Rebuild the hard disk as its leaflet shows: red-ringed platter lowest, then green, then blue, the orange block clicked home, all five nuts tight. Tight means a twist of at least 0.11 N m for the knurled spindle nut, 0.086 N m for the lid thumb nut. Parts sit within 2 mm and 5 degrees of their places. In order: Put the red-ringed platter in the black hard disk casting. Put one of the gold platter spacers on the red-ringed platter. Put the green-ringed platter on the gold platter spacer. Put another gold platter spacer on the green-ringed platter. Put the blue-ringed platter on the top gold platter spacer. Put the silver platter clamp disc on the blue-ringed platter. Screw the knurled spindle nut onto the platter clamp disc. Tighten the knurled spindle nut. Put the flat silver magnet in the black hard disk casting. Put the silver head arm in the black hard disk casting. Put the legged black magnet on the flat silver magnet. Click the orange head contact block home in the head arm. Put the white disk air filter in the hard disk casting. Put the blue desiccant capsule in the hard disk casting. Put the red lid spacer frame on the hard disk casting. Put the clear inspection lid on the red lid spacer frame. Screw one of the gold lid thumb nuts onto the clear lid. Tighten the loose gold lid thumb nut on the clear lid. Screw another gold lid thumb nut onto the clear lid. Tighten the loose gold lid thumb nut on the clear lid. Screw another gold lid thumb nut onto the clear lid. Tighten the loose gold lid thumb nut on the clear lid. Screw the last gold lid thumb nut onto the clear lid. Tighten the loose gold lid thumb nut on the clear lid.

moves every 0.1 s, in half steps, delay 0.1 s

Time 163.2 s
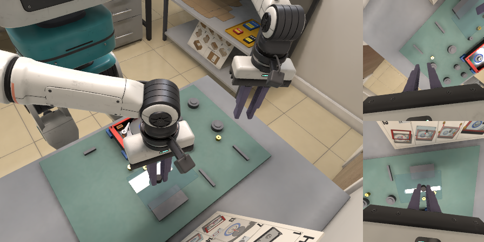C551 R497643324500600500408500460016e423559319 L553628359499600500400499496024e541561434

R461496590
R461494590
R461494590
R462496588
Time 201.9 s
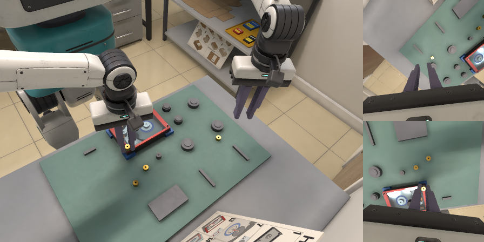C551 R478648343500600500401500484013e413557313 L553628359499600500400499496024e541561434

R500500500500602500500
R500500500500602500500
R500500500500604500500e503484505
R500500500500604500500
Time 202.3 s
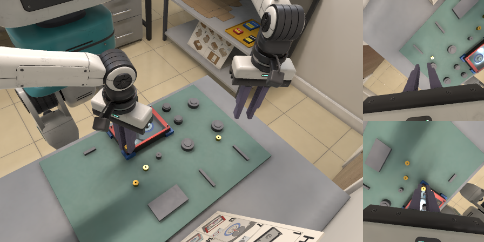C551 R478648343500600500413500550013e413556314 L553628359499600500400499496024e541561434

R500500500500602500500
R500500500500602500500
R500500500500604500500
R500500500500600500500
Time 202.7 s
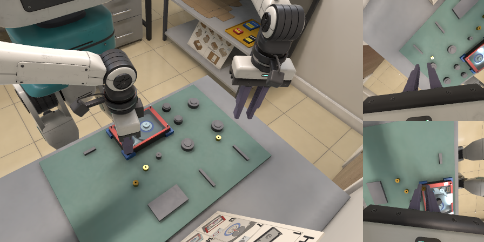C551 R478648343500600500473500596013e414554315 L553628359499600500400499496024e541561434

R500500500500582500500e503484505
R500500500500562500500
R500500500500536500500
R500500500500516500500
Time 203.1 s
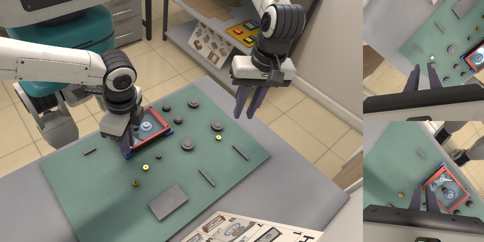C551 R478648343500600500528500596014e414551316 L553628359499600500400499496024e541561434

hold
hold
R500500500500530500500
R500500500500558500500
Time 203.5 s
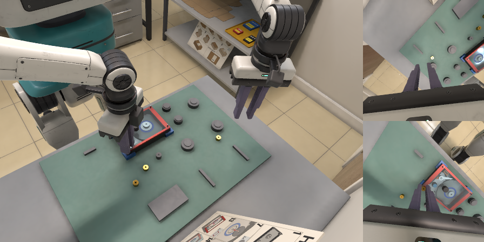C551 R478648343500600500534500594013e414551316 L553628359499600500400499496024e541561434

R500500500498556499500
R500500500498540499500
R500500500500524500500
R500500500502512501500
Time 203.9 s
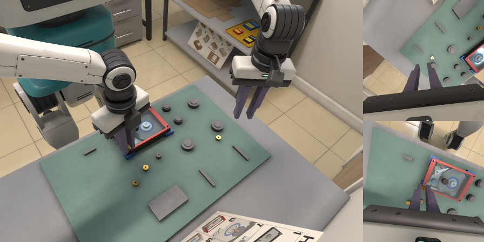C551 R478648343500600500565500576013e415549316 L553628359499600500400499496024e541561434

hold
R500500500500502500500
hold
hold
R500500500500500500510
R500500500500500500506
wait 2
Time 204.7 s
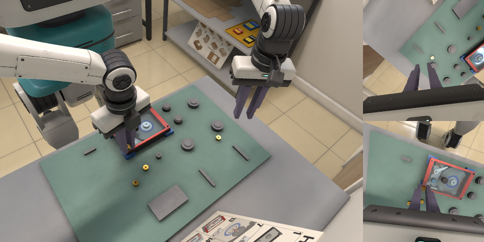C551 R478648343500600500568500573013e415550316 L553628359499600500400499496024e541561434

hold
hold
R500492500
R500482500
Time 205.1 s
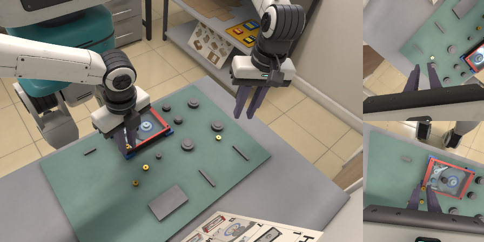C551 R478648343500600500568500573019e415550316 L553628359499600500400499496024e541561434

R498472499
R500468500
R502470501
R500480500
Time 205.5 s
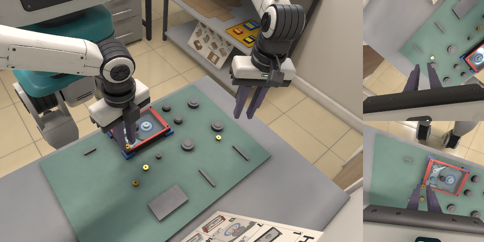C551 R478642343500600500568500573019e413547317 L553628359499600500400499496024e541561434

R500490500
R500494500
R500496500500482500500
R500498500500452500500
